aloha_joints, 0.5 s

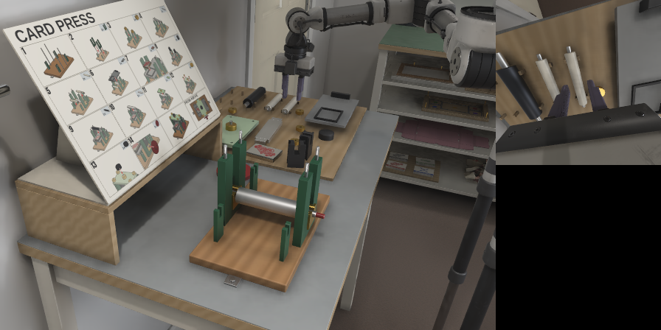R joints 74 98 -98 99 -83 81 114, 710 -222 53, 0 0 -100, -100 1 0, 34. Torso joints 618. Base. Camera 357 1095 550, 30 -82 -48, -93 -37 4
[1.295, 1.716, -1.703, 1.728, -1.442, 1.422, 1.993, 0.31, 0.618, 0.000, 0.000, 0.000]

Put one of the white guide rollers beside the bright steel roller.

[1.286, 1.681, -1.747, 1.724, -1.489, 1.382, 2.001, 0.07, 0.618, 0.000, 0.000, 0.000]
